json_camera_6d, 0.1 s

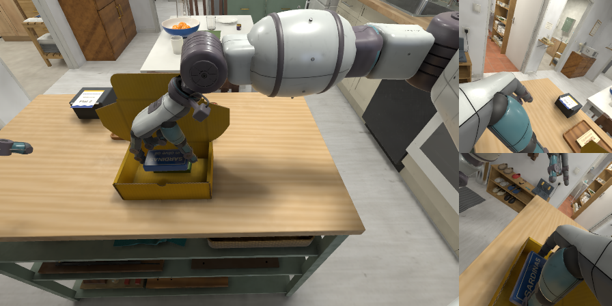R -158 11 534, 2 69 72, -100 3 -1, 72, tips 22 -8 154, 21 114 154, 9 55 79. L -435 -24 401, 29 -9 95, 94 22 -26, 83, tips 21 14 152, 22 -125 154, 8 -54 93. Base. Camera 517, 0 -69 -72
{"right": {"position": [-0.158, 0.011, 0.534], "rotation": [0.025, 0.723, -0.690, -1.000, 0.028, -0.006], "gripper": 0.072, "thumb": [0.022, -0.008, 0.154], "index": [0.021, 0.114, 0.154], "middle": [0.009, 0.055, 0.079]}, "left": {"position": [-0.435, -0.024, 0.401], "rotation": [0.188, -0.970, -0.153, 0.939, 0.223, -0.261], "gripper": 0.083, "thumb": [0.021, 0.014, 0.152], "index": [0.022, -0.125, 0.154], "middle": [0.008, -0.054, 0.093]}, "base": [0.000, 0.000, 0.000]}

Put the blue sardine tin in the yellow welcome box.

{"right": {"position": [-0.173, 0.017, 0.537], "rotation": [0.023, 0.728, -0.685, -1.000, 0.021, -0.011], "gripper": 0.057, "thumb": [0.021, 0.003, 0.156], "index": [0.022, 0.100, 0.155], "middle": [0.009, 0.055, 0.079]}, "left": {"position": [-0.435, -0.024, 0.400], "rotation": [0.188, -0.970, -0.155, 0.939, 0.224, -0.262], "gripper": 0.083, "thumb": [0.021, 0.013, 0.152], "index": [0.022, -0.130, 0.153], "middle": [0.008, -0.055, 0.093]}, "base": [0.000, 0.000, 0.000]}
